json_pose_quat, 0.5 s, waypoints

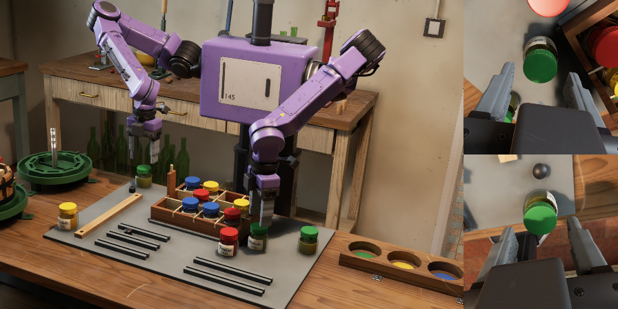R 337 -247 109, 0 0 -100, -4 -100 0, 60. L 524 195 103, 0 0 -100, -74 -68 0, 60. Base. Camera 1813 606 789, -87 -34 -36, -38 92 6
{"right": {"position": [0.337, -0.247, 0.109], "rotation": [0.001, 1.000, -0.022, 0.001], "gripper": 0.060}, "left": {"position": [0.524, 0.195, 0.103], "rotation": [0.000, -0.915, 0.403, -0.002], "gripper": 0.060}, "base": [0.000, 0.000, 0.000]}

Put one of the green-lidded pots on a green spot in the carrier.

{"right": {"rotation": [0.001, 1.000, -0.022, 0.000]}, "left": {"position": [0.524, 0.196, 0.073], "rotation": [0.000, -0.915, 0.403, -0.001]}}
